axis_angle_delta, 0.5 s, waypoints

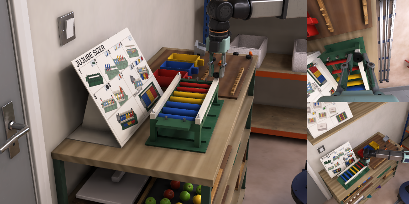R 608 -403 974, 0 0 -100, -9 100 0, 25. Base. Camera 1989 220 1526, -77 -50 -41, -54 84 -1

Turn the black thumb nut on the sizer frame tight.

position: -0.2 -0.1 0.1; rotation: 0.00 0.00 -1.00 29.1; gripper: 4.0
base: 0.1 0.0 0.0
